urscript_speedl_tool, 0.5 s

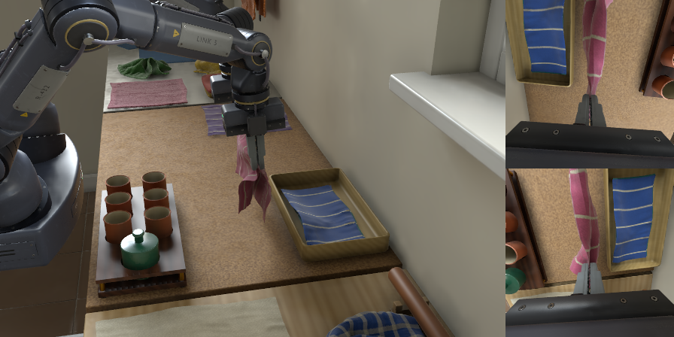R 2 494 999, 7 100 1, 98 -7 18, 2. L -31 494 1174, 7 100 2, -98 7 -19, 2. Base. Camera 676, -1 45 89, 100 1 0

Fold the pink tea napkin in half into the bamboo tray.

speedl(in_tool([-0.016, 0.054, 0.005, -0.17, -0.01, 0.00]), a=5) # right
rq_move(244) # right
speedl(in_tool([0.016, -0.054, 0.005, 0.17, 0.01, 0.00]), a=5) # left
rq_move(245) # left
set_base([0.000, -0.001, 0.000])
